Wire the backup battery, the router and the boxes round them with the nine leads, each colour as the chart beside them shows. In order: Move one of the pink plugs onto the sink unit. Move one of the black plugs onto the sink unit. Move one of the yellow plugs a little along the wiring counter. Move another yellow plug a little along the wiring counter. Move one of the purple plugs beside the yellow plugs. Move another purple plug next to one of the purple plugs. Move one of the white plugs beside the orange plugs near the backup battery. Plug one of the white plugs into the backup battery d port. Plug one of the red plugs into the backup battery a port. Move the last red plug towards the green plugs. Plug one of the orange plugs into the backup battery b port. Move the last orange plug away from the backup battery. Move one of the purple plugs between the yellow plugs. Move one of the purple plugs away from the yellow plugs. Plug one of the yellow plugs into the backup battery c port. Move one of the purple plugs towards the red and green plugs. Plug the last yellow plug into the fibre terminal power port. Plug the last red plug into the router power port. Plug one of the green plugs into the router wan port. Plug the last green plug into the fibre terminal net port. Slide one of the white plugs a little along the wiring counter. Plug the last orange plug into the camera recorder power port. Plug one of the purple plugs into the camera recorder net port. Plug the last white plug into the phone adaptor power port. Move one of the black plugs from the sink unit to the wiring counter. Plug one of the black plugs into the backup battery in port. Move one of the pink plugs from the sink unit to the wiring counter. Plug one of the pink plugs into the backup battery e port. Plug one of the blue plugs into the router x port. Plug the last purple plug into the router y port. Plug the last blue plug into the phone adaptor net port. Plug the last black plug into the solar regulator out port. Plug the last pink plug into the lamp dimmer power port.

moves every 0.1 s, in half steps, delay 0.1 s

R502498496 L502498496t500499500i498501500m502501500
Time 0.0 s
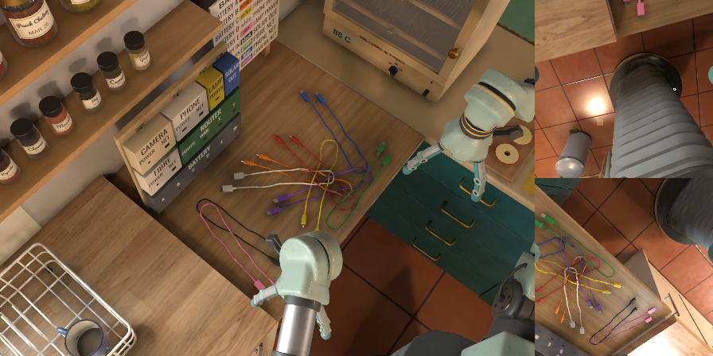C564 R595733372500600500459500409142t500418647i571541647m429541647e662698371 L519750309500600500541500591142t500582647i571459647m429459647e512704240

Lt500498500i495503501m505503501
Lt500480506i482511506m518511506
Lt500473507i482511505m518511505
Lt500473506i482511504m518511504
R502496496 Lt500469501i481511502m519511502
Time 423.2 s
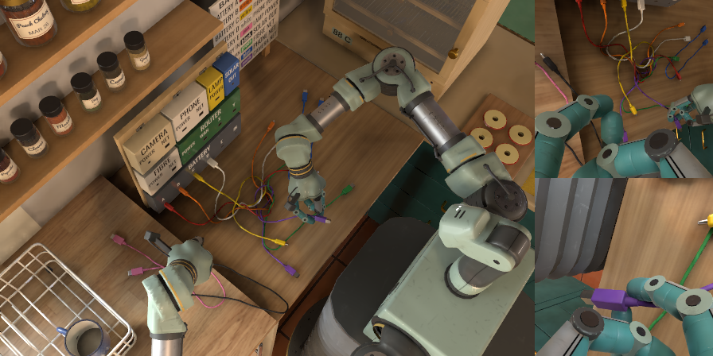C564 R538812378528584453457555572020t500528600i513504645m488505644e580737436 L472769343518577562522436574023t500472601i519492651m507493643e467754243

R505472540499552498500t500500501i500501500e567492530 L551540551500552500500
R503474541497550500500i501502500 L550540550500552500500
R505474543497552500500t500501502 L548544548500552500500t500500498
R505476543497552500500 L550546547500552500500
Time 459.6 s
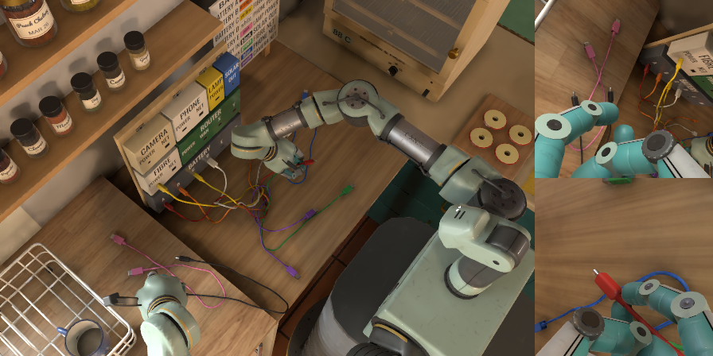C564 R529819419561577520427564476015t500529602i508502645m492503645e557747420 L448760320472576558467435569021t500471602i512493646m489493646e481732219

R489476499500468500500 Lt500501498
R494484500500480500500
hold
Lt500500501
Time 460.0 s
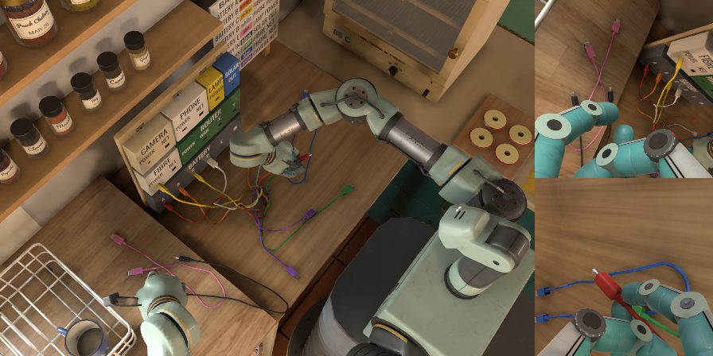C564 R526816420557576531433565464014t500529602i508502645m492503645e556744418 L449760320472576558467435569020t500472600i512493646m489493646e481732220

hold
Lt500499502
Lt500499502
R503496500501498502500
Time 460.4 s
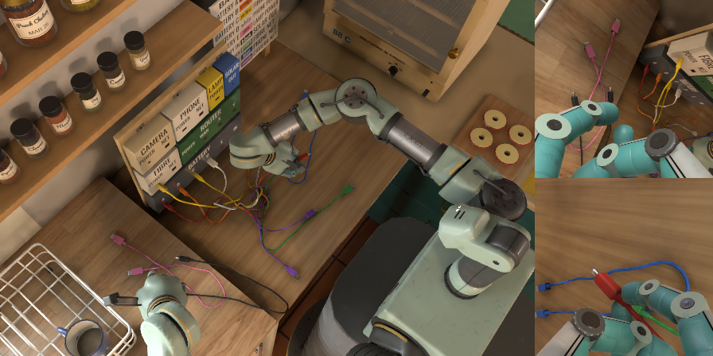C564 R526816420557576531433565463014t500529602i508502645m492503645e556744418 L449760320472576558467435569021t500472602i512493646m489493646e481732220

R499492498501494502500 Lt500500498
R494486500503484503500 Lt500501497
R487478497507472505500 Lt500501498
R482470497508462506500
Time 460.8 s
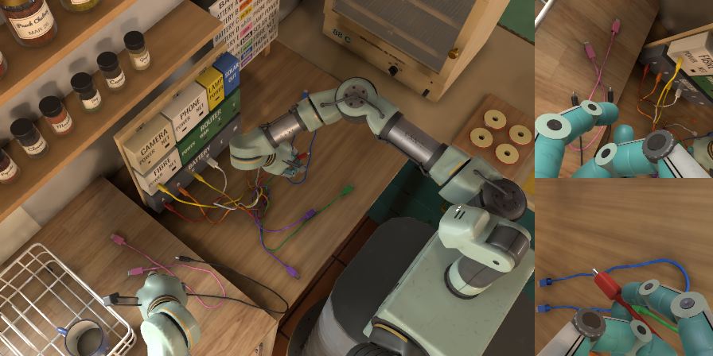C564 R525814420553576536435564460014t500529602i508502645m492503645e556742418 L449760320472576558467435569020t500472600i512493646m489493646e481732220

R476466497511454509500
R475464495511452509500 Lt500500501
R473464496509450511500
R475464495509450511500 Lt500499501
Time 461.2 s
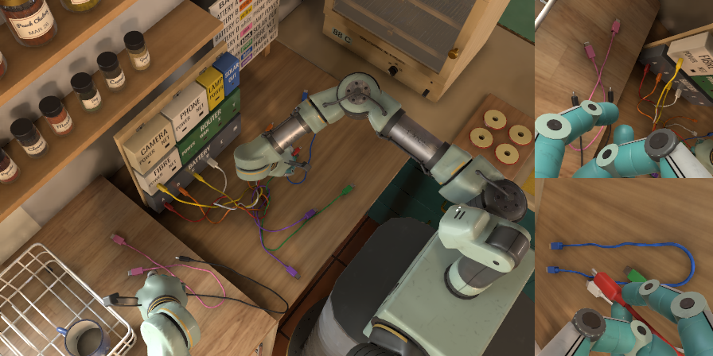C564 R520809419538576552444564448014t500529602i508502645m492503645e556736417 L449760320472576558467435569020t500472601i512493646m489493646e481732220

R473464496507448512500e511474507 Lt500499502
R473464496507448512500
R473466496506448513500 Lt500501498
R472466495507450515500
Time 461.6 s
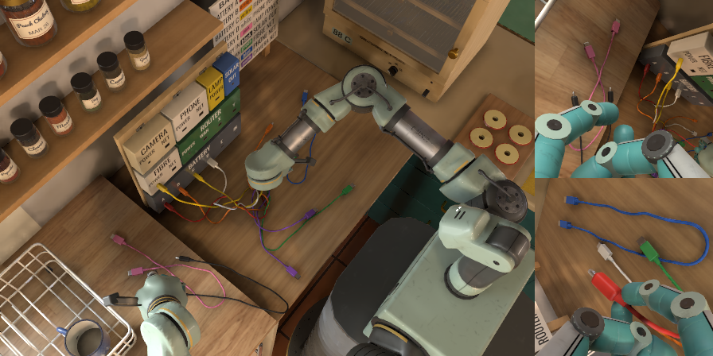C564 R515804419517576563457563436014t500529602i508502644m492503645e558731419 L449760320472576558467435569021t500472602i512493646m489493646e481732220

R471466493506450516500e521462509 Lt500501498
R469466492504450515500e521462509
R468466493503450516500e524470513
R465468493501450517500e532480523 Lt500500501
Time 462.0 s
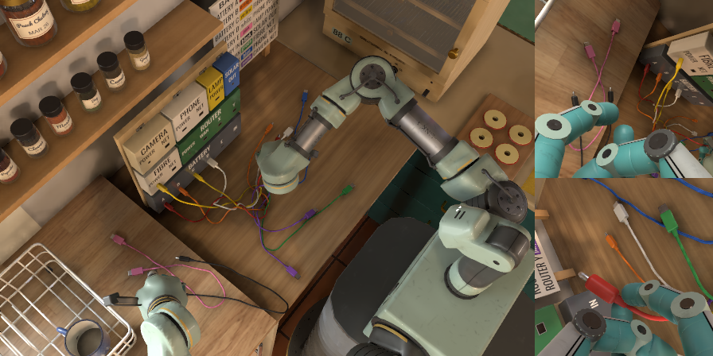C564 R509799418492574567471562427014t500529602i508502644m492503645e562725420 L449760320472576558467435569020t500472600i512493646m489493646e481732220

R461470491500450518500
R460470489500450518500 Lt500499502
R458470488498450520500 Lt500499502
R458472488498450520500
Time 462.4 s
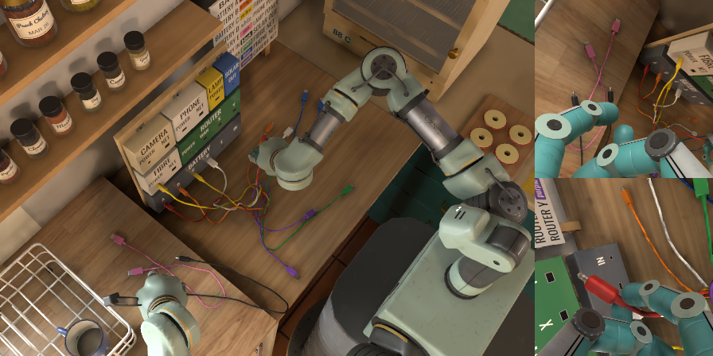C564 R501794416467572561486560421014t500529602i507502644m492503645e568723425 L449760320472576558467435569021t500472602i512493646m489493646e481732220

R459474485495450519500 Lt500500498
R457476484494450518500 Lt500501497
R456478482494450518500 Lt500501498
R452478480493450516500
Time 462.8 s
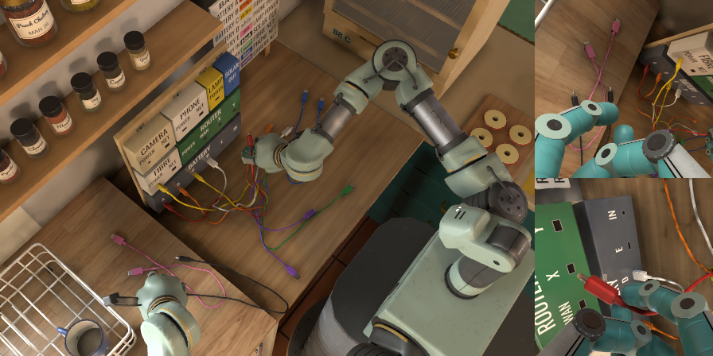C564 R493791413445569547502557418014t500529602i507502644m492503645e575727431 L449760320472576558467435569020t500472600i512493646m489493646e481732220

R448478476491450518500
R440478469490450516500e525540523 Lt500500501
R434478462489450517500e512540514
R429478455489450517500e501540507 Lt500499501
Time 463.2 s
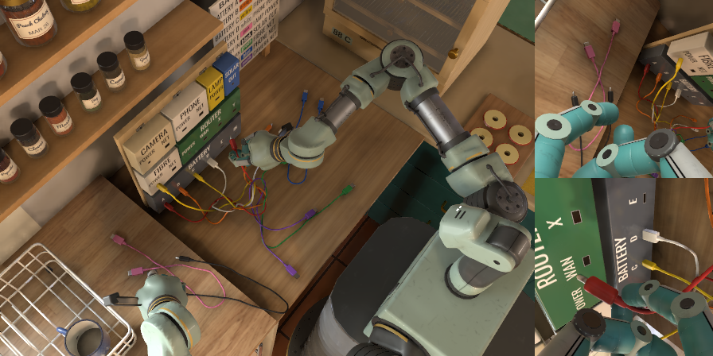C564 R483788408429566526520554418014t500529602i507502644m492503645e579732435 L449759320472576558467435569020t500472601i512493646m489493646e481732219

R427482454486452517500 Lt500499502
R434484456486456514500
R448492466486466512500 Lt500500498
R468504477488478507500 Lt500501497
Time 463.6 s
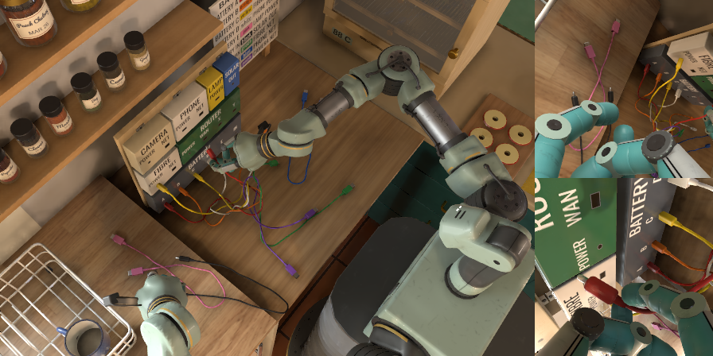C564 R471786401421561503536550421014t500529602i507502644m492503645e578738435 L449760320472576558467435569021t500471602i512493646m489493646e481732219

R493522498491496502500 Lt500501498
R507532512494506500500
R512536524496512498500
R506532526497510500500 Lt500500501
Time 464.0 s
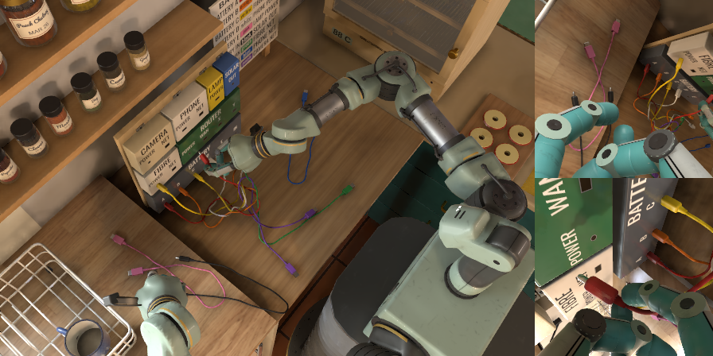C564 R470790401420560500536547420014t500529602i507502644m492503645e578743436 L449760320472576558467435569020t500472600i512493646m489493646e481732219

R499524524
R494514518500504500500 Lt500499502
hold
hold
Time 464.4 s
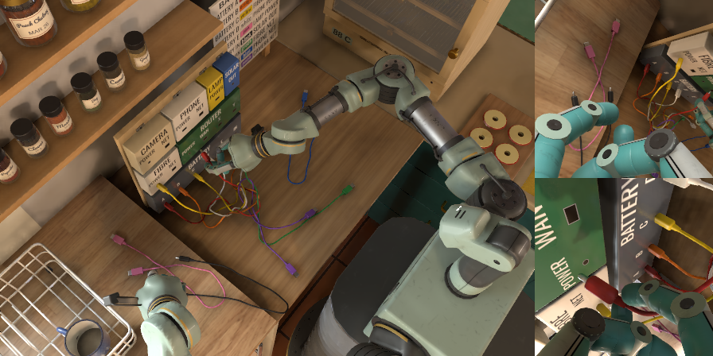C564 R469793404420561502534546418014t500529602i507502644m492503645e578746436 L449760320472576558467435569021t500472602i512493646m489493646e481732219

Lt500501498
hold
hold
hold
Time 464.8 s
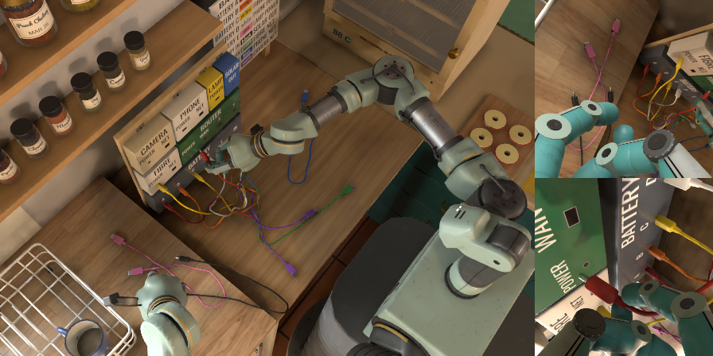C564 R469794404421561502534547418014t500529602i507502644m492503645e578746436 L449760320472576558467435569020t500473600i512493646m489493646e481732219

R501498502495494494500
R498500501488486486500 Lt500500501
R495498504480478480500e489482493 Lt500499501
R494498505477474475500e484492490 Lt500499502
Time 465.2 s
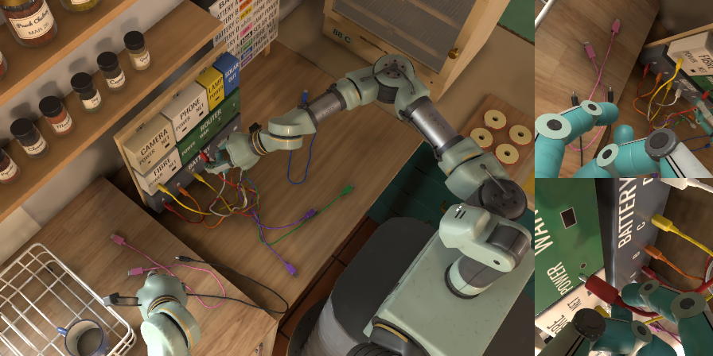C564 R469794405425565495541541418014t500529602i507502644m492503645e578744435 L449760320472576558467435569020t500472600i512493646m489493646e481732219

R494494505477474475500 Lt500499502
R496496501479476475500
R499496498486482483500 Lt500501498
hold
